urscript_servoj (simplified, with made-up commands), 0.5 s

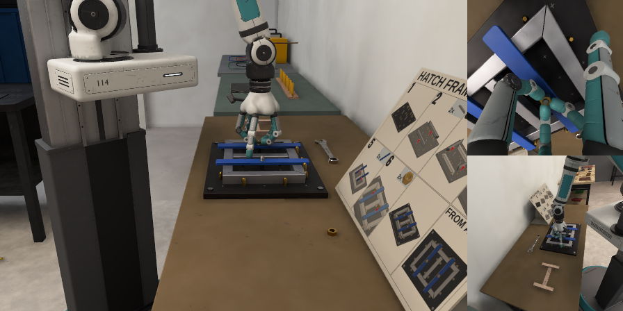R joints -58 33 127 -1 19 8, 274 336 911, 0 0 -100, 65 76 0, 14, tips 0 -15 132, 101 -33 139, 9 13 133, -8 12 132, -93 -31 143. Torso joints 791. Base. Camera 1029 -380 1255, -72 60 -34, 64 77 -1
servoj([-1.0051, 0.5782, 2.2246, -0.0130, 0.3391, 0.1478])
rq_move(233)
set_thumb([0.000, -0.015, 0.132])
set_index([0.101, -0.033, 0.139])
set_middle([0.009, 0.013, 0.133])
set_ring([-0.008, 0.012, 0.132])
set_little([-0.093, -0.031, 0.143])
set_torso([0.791])
set_base([0.000, 0.000, 0.0000])

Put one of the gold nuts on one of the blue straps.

servoj([-1.0057, 0.5781, 2.2250, -0.0137, 0.3388, 0.1488])
rq_move(217)
set_thumb([0.000, -0.021, 0.133])
set_index([0.102, -0.033, 0.139])
set_middle([0.012, 0.016, 0.133])
set_ring([-0.012, 0.016, 0.133])
set_little([-0.096, -0.032, 0.141])
